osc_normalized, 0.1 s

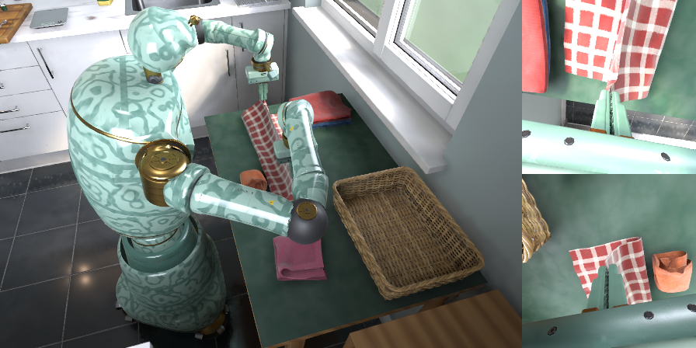R 458 -153 110, 5 0 -100, -99 9 -5, 2. L 488 266 103, 3 0 -100, -100 9 -3, 2. Base. Camera 173 -796 840, 19 66 -72, 96 -29 -2

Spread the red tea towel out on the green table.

[0.082, -0.009, -0.087, -0.007, -0.030, 0.000, 0.92, 0.082, -0.008, -0.087, -0.007, -0.038, 0.001, 0.95, 0.000, 0.000, 0.000]
